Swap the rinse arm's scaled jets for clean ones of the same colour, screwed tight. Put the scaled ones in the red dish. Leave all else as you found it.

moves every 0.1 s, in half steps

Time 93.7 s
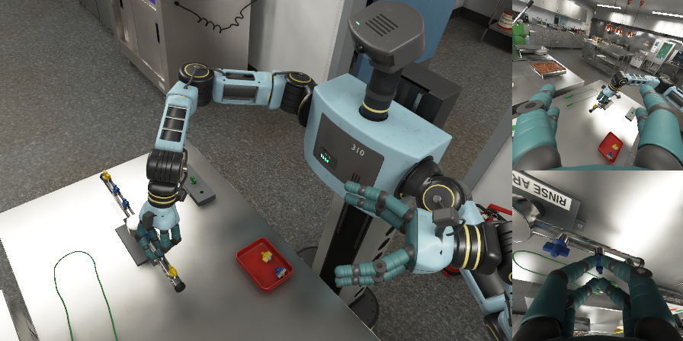C545 R455694371486594470589499454000t518493631i519510631m481507630r481496631e470641464 L542612328405519525520476595112t519566631i519434631m481434631r481566631e631668317

hold
Rt500509497i500485493m500487494r500514493
R500498500t500503499i500495498m500495498r500505498
R500494500t500499500i500501500m500501500r500499500
R503488499499494502500t500497500i500503500m500503500r500497500
R513480500500476506500t500495500i500505500m500505500r500495500
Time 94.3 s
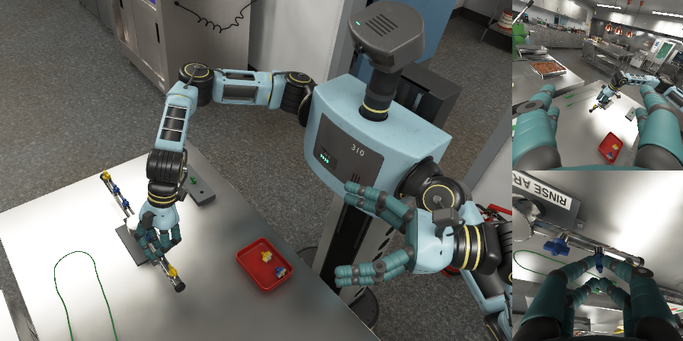C545 R455693371486594470589499454004t518492631i519511631m481509631r481495631e470640464 L542612328405519525520476595112t519566631i519434631m481434631r481566631e631668317

R526476505502450511500t500483500i500517500m500515500r500482500
R537486509502424518500t500468498i500527500m500527500r500471500
R542500513502410522500t500475499i500521500m500524500r500473500
R532516512500428517500t500487500
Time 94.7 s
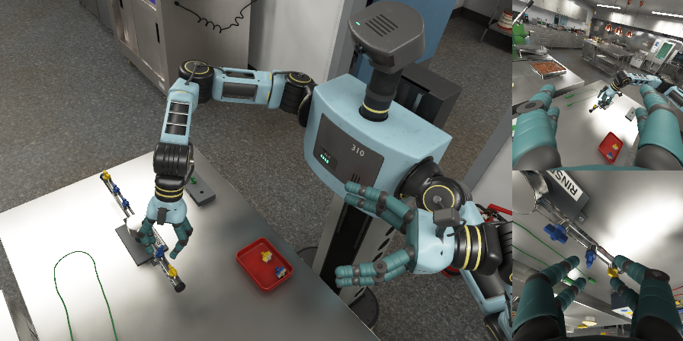C545 R461691372489593466599509495053t518464631i519533631m481530631r481470632e470640467 L542612328405519525520476595112t519566631i519434631m481434631r481566631e631668317

R518524509500456511500
R507520505
Rt500501500m500502500
hold
